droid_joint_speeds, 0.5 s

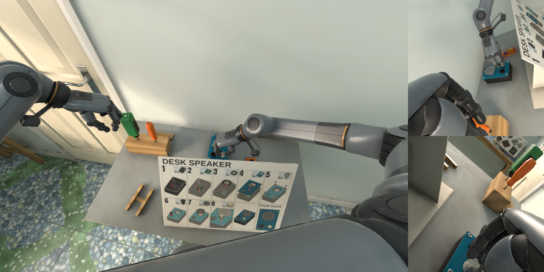R joints 36 66 -70 90 -70 32 116, 474 -169 81, 0 0 -100, 35 94 0, 11, tips 16 32 123, 25 59 124, 6 60 125, -14 43 57. L joints 25 61 -15 118 92 -79 -32, 507 202 314, 0 0 -100, -25 97 0, 5, tips 17 -36 124, 24 -58 125, 6 -58 124, -13 -40 67. Torso joints 769. Base. Head -11 54. Camera 122 -15 733, 57 -12 -81, -20 -98 0

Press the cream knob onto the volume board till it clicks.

[-0.02, -0.03, 0.00, -0.04, 0.01, -0.01, -0.04, 1.00, 0.003, 0.005, -0.006, 0.000, 0.000, 0.000, 0.000, -0.004, -0.004, 0.000, 0.000, 0.000, 0.00, 0.00, 0.00, 0.00, 0.00, 0.00, 0.00, 0.94, 0.000, 0.000, 0.000, 0.000, 0.000, 0.000, 0.000, 0.000, 0.000, 0.000, 0.000, 0.000, 0.000, 0.000, 0.000, 0.000, 0.00, 0.00]
